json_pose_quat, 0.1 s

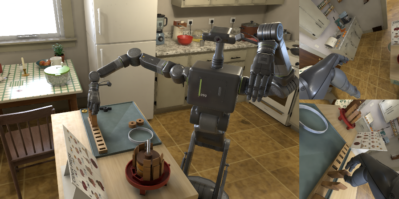R 289 -682 144, 18 -19 -97, 71 71 0, 16, tips 15 31 125, 24 62 125, 6 62 125, -10 41 66, -21 39 59. L 530 214 590, 0 0 -100, -100 0 0, 96, tips 15 12 123, 21 -106 124, 4 -106 125, -13 -107 122, -28 -104 102. Base. Camera 1484 210 999, -82 -35 -46, -40 91 3
{"right": {"position": [0.289, -0.682, 0.144], "rotation": [0.120, 0.380, 0.915, -0.052], "gripper": 0.016, "thumb": [0.015, 0.031, 0.125], "index": [0.024, 0.062, 0.125], "middle": [0.006, 0.062, 0.125], "ring": [-0.010, 0.041, 0.066], "little": [-0.021, 0.039, 0.059]}, "left": {"position": [0.530, 0.214, 0.590], "rotation": [0.001, 0.708, -0.706, 0.000], "gripper": 0.096, "thumb": [0.015, 0.012, 0.123], "index": [0.021, -0.106, 0.124], "middle": [0.004, -0.106, 0.125], "ring": [-0.013, -0.107, 0.122], "little": [-0.028, -0.104, 0.102]}, "base": [0.000, 0.000, 0.000]}

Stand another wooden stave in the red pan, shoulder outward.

{"right": {"position": [0.289, -0.682, 0.130], "gripper": 0.007, "thumb": [0.015, 0.037, 0.125], "index": [0.024, 0.057, 0.125], "middle": [0.006, 0.057, 0.125], "ring": [-0.010, 0.041, 0.065]}, "left": {"position": [0.530, 0.213, 0.590], "rotation": [0.002, 0.708, -0.706, 0.000]}}
